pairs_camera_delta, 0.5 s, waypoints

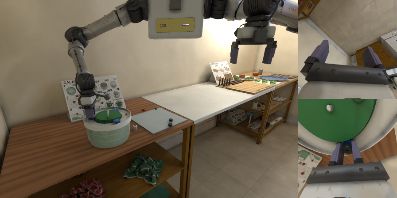R -305 79 834, 1 94 33, 12 32 -94, 26. L 347 -134 546, 1 95 32, 98 4 -17, 94. Base. Camera 498, -1 -95 -32

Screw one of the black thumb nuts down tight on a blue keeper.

R: position x=+1 y=+0 z=-2 rotation rx=-0.1 ry=+0.2 rz=-0.1 grip=+15 | L: position x=+0 y=+0 z=-1 | base forward=+0 left=+0 turn_left=+0.0
